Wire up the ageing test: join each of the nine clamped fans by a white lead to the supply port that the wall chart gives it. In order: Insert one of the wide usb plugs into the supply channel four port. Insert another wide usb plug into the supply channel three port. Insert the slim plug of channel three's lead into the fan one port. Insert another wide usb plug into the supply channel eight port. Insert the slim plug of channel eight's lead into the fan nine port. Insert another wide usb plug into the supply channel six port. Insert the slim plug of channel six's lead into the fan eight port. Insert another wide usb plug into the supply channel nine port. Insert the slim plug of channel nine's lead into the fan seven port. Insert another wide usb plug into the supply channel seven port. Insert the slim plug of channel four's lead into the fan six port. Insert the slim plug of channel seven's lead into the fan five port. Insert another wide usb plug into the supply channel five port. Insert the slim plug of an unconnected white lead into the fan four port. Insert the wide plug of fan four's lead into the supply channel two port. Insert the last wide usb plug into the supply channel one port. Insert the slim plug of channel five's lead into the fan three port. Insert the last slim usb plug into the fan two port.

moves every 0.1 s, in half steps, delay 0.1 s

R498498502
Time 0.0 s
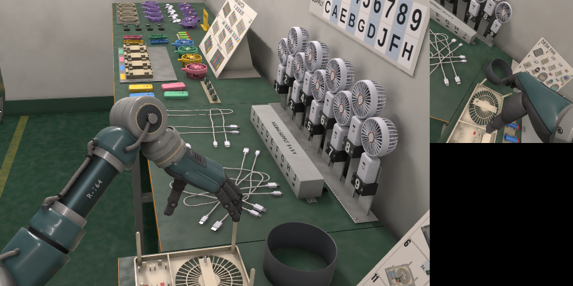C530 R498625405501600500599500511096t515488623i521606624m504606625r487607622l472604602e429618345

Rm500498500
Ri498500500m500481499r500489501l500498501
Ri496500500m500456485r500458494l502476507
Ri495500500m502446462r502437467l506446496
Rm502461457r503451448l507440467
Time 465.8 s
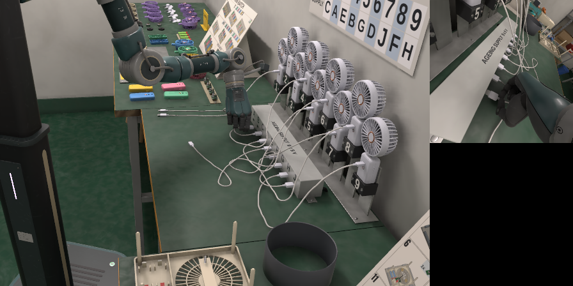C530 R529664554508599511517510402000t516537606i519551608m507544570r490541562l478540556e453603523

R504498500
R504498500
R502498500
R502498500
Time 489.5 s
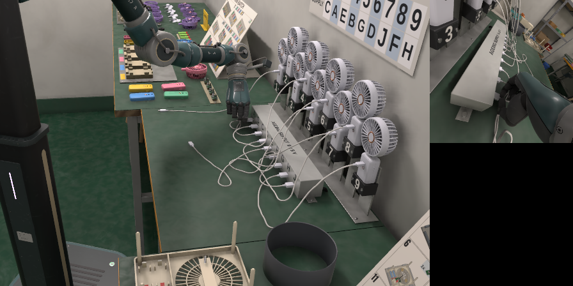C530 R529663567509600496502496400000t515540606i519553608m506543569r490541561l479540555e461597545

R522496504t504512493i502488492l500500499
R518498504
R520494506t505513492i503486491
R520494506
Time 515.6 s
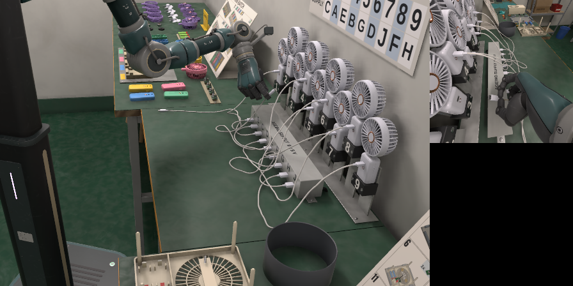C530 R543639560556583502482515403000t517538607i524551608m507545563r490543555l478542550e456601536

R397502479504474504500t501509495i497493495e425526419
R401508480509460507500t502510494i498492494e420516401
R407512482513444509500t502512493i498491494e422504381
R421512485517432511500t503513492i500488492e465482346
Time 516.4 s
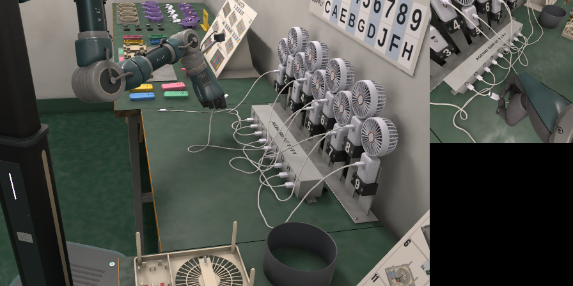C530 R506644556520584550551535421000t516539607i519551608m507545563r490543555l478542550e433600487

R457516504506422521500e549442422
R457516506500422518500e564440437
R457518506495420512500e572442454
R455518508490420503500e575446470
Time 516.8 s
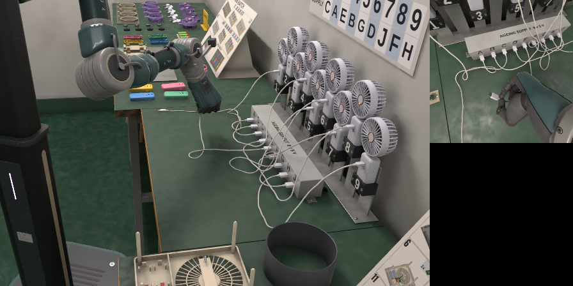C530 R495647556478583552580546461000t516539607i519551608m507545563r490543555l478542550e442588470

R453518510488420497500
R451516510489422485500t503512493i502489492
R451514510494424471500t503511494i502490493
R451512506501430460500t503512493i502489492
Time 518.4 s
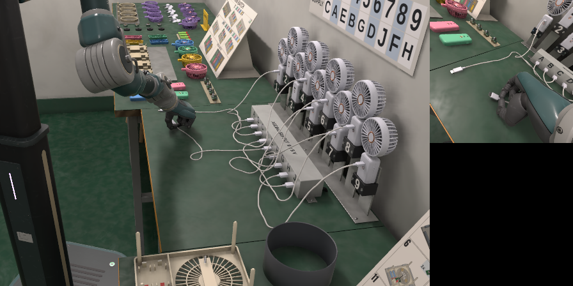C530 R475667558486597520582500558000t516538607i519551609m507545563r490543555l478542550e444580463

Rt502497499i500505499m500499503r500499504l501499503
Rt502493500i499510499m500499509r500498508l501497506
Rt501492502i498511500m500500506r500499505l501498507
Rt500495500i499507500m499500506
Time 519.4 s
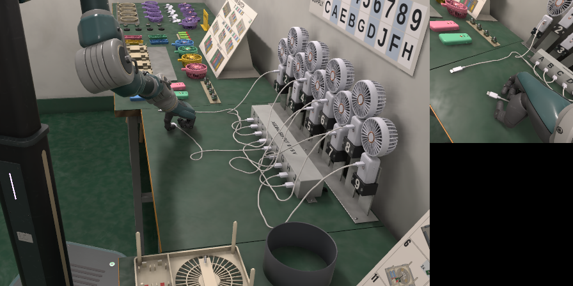C530 R475667558487597520582499558008t518531606i518563607m506544574r490541565l479539560e444581463

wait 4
R500502502
R500502504
hold
hold
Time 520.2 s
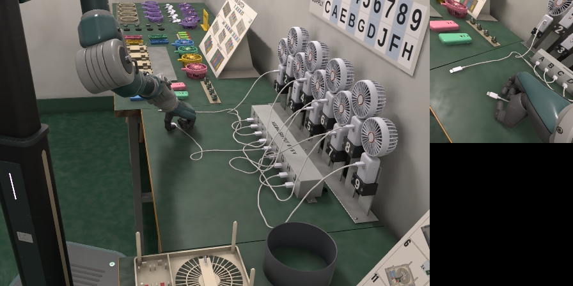C530 R475668558487597520582499558007t518531606i518563608m506544574r490540566l479539560e444581463

hold
R498500502500494500500t500501500
R498500506500488500500
R498500506500484500500
R498500506500484502500
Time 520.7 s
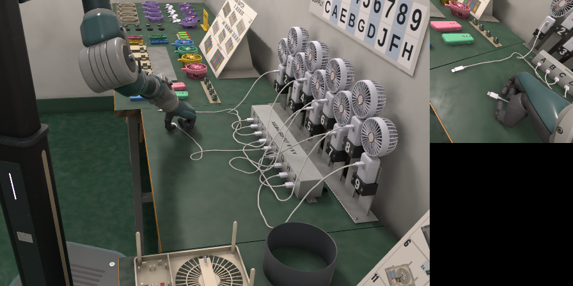C530 R475668558486597519579499561007t518532606i518563608m506544574r490540566l479539560e447580463

R498502504500490502500
R498504504500496500500
hold
hold
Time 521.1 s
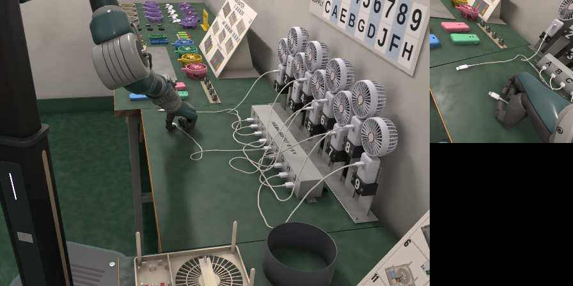C530 R475668559484597518574500567007t518532606i518563608m506544574r490540566l479539560e452578464

hold
R500504502
R498506502
Rt500499501
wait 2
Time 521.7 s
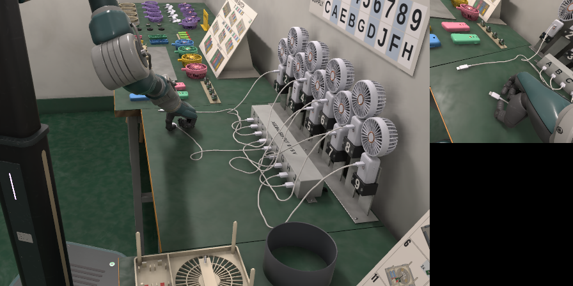C530 R475668559484597518574499567006t517532606i518562607m506544574r490540566l479539560e452578464

Rt500504501i500496501
hold
Ri500495500
Ri501495500
Rt500502500i501495500
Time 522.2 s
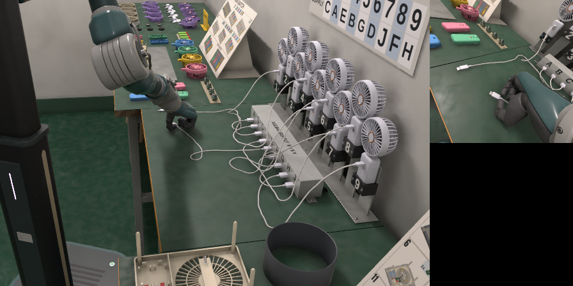C530 R475668559484597518574499567001t517535606i518558608m506544574r490540566l479539560e452578464

Ri500495500
Rt500502498i500496498l500500499
R498508500t501512493i502488492m500500497r500500498l500500498
Rt503520487i504482486r500500497l501500497
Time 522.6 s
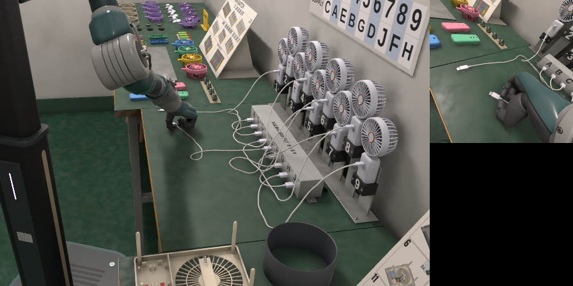C530 R475668559484597518574499567000t518535606i519556608m506544574r490540566l478539559e452578464

Rt503522485i503480484m500500497r500500497
R498502500t504523485i502478483m500500497r500500497l501501497
R498494498t504523485m500500497r500500497
R500486498m500500497r500500497l500500498
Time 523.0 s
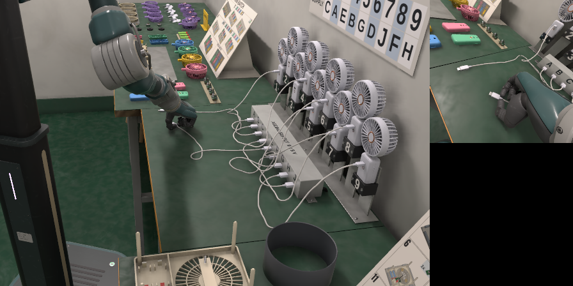C530 R475668560484597518574499567000t517535606i519556608m506544570r490540562l479539556e452578464

R498478500t503521486i505480485m500500497r500500497l500500498
R498476502t502517489i504483488m500500497l500501498
R498474502t501513492i503487491m500500497r500501497l500501498
R500480502t500510494i502489493m500500497l500501498
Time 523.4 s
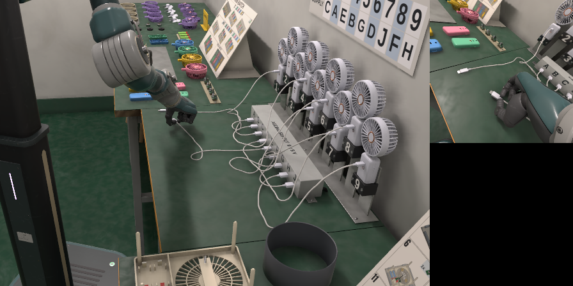C530 R475664559484597518574499567000t519536606i518556608m506544566r491540559l479540553e453576462

Rm500500497l500501498
Rm500501498r499501499
R498500502
hold
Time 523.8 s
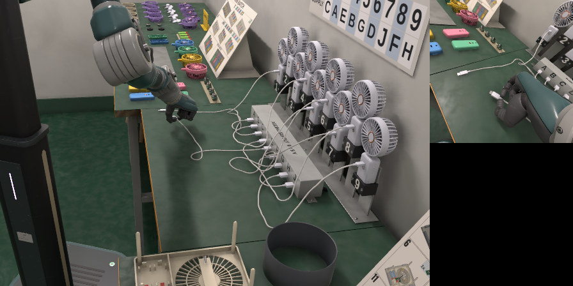C530 R475662559484597518574500567000t518536606i518556608m506544562r490541557l478541551e454575462

R498506502r500502499
R498518502
R498526500
R498526500
R500522500
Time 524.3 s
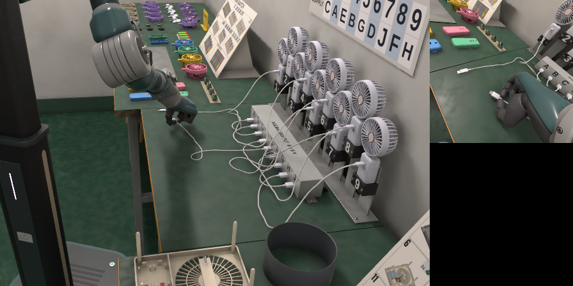C530 R475665559484597518574500567000t518536606i518556608m506545562r490543556l478541551e453577463

R500514502
R498508502t500505497i501494496
Rt500501500i500500501
Rt500499500i500501500
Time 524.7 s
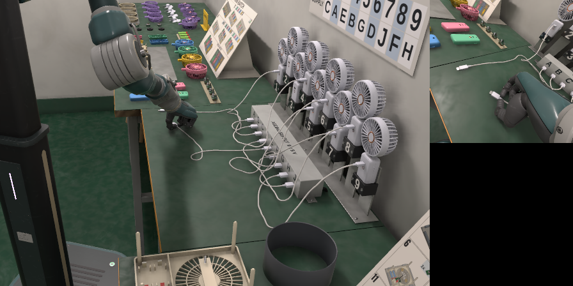C530 R475668559484597518574499567000t518535606i519556608m506545562r490543556l478541551e452578464

R498504500t500498500i500502500
Rt500497500i499503500
Rt500496501i499504501
Rt500495501i499506501
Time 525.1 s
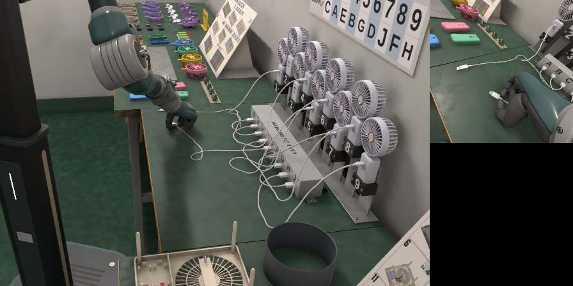C530 R475668559484597518574499567002t518534606i519557607m506545562r490543556l478541551e452579464

hold
Rt500496501i499505502
hold
hold
R500502498t499499500i500501500m500498512r500497510l501498509
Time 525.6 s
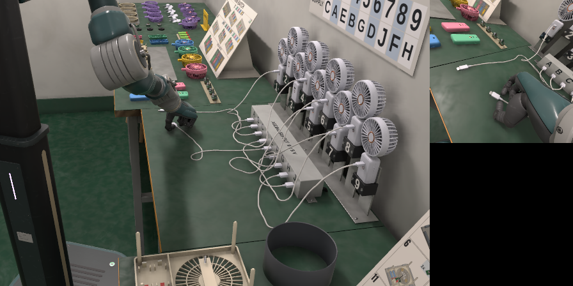C530 R475668559484597518574499567009t518530606i518561608m506545562r490543556l478541551e452579464

Rt499503499i500497498m500498511r500497509l501498508
R502504498t500507498i501494497m500500505r500499504l500499503
R500504498t501510497i502491496m500500497r500500497l500500498
Rt499500501i499503501m500500502r500500502l500500502
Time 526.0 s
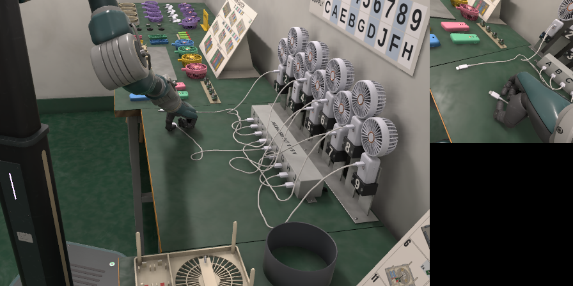C530 R475668559484597518574499567006t518531605i518560607m506543572r490540564l479539558e452578464

Rt499496503i499506503r500500502l500500502
Rt499494504m500501503r500500502
Rt499494503i499504502m500501502r500500502l500500501
Rt499499502i500499501
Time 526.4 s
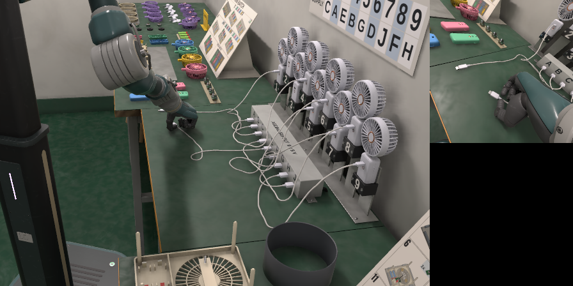C530 R475668559484597518574499567003t518534605i518560607m506543573r490540564l479539558e452578464

Rt499502501i500496501
R498506498t500503501
Rt500503500i501495500
Rt500503500i501495500
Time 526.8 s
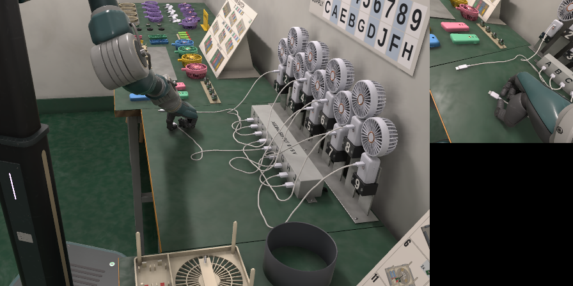C530 R475668559484597518574499567001t518535606i518558608m506544574r490540566l478539559e452578464

Ri500495500
Rt499502500i500495500
Rt499502500i500497500
Rt500502498i501496498m500500499
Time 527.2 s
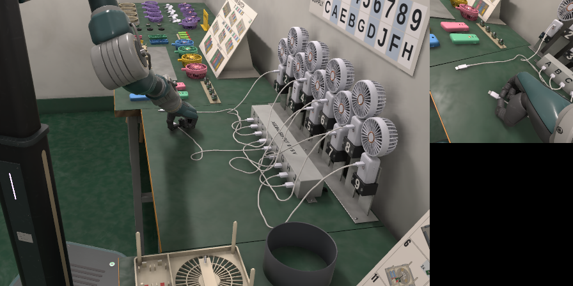C530 R476668559484597518574499567000t518537606i519553608m506544575r490540566l478539559e452578464

Rt500503498m500500498r500500498l501500499
R498504500m500500498
R496496500i500496499m500500498r500501498l500500498
R496488500
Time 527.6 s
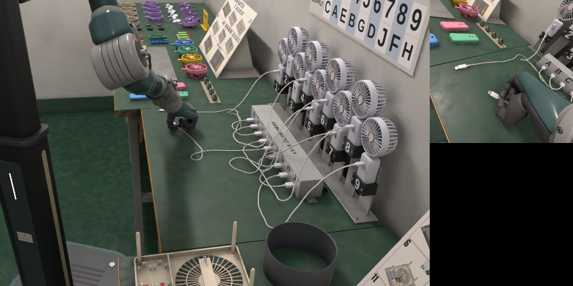C530 R476668559484597518574499567000t518538605i519552607m506544573r490540565l479539558e452578464

R498480502t500505498i501495497m500500498r500501498l500500498
R500476502t500506498i501494497m500500498r500500498l500501498
R500476502t501507497m500500497r500500497
R498476502i502493496m500500497r500500497l500501498
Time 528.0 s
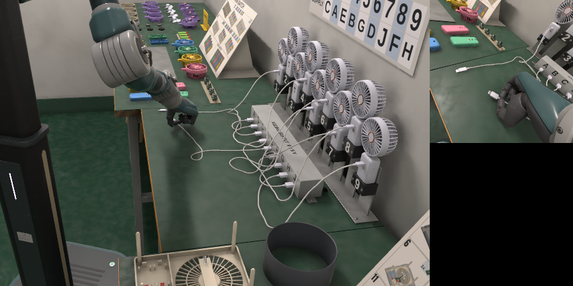C530 R476664559484597518574499567000t517538606i519552608m507544570r490541562l478540556e453576462

R496486502t501509496i502492495m500500497l500501498
R498494502t501509495i501491494m500500497r500501498l500501498
hold
Rt502511494i502490494m500501498r499501498l500500498
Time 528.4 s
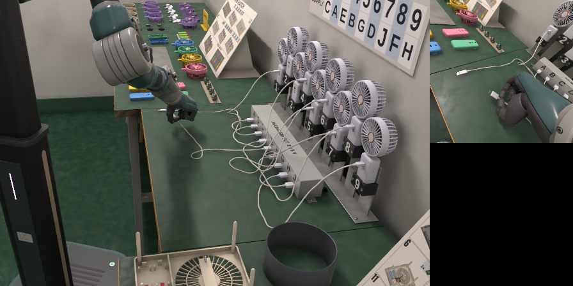C530 R475662558484597518574500567000t517538606i519551608m507544566r490542559l478541554e454575461

R498498502
R498488502t502512493i502489493m500501498r500501498e512490499
R502478502498504502500e522484498
R518470504489522517500e547482510
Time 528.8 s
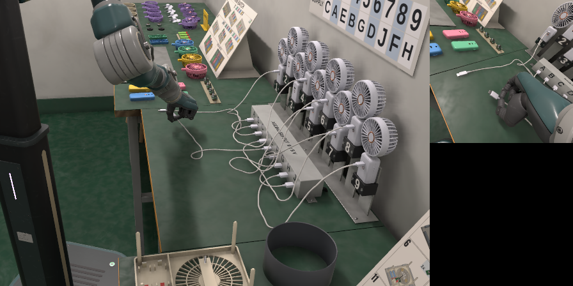C530 R475660559484597518574500567000t517538607i519551608m507545564r490543557l478541552e454574461

R536466505477542532500e568482526
R546470506474556542500t502514492i502488491m500500499l500501499e571488538
R550480504476564546500r499500499
R554482501485570541500t502513493i502488492
